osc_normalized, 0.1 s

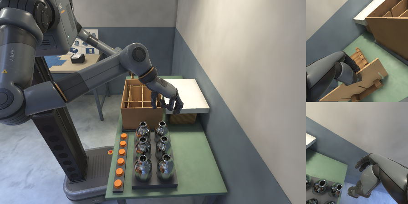R 478 -403 446, -1 0 -100, 90 -44 0, 62, tips 17 8 123, 27 86 125, 6 86 124, -13 40 67. L 424 448 149, 0 0 -100, -99 16 0, 1, tips 17 -38 124, 24 -55 125, 6 -55 125, -13 -40 66. Base. Camera 332 -850 832, 17 77 -61, 98 -21 1

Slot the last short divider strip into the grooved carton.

[0.000, 0.000, 0.000, 0.000, 0.000, 0.000, -0.28, 0.000, 0.000, 0.000, 0.000, 0.000, 0.000, 0.000, 0.000, 0.000, 0.000, 0.000, 0.000, 0.001, 0.000, 0.006, 0.000, 0.000, 0.000, 1.00, 0.005, -0.058, -0.021, -0.004, 0.012, -0.016, 0.000, 0.030, -0.019, 0.000, 0.000, 0.000, 0.000, 0.000, 0.000]
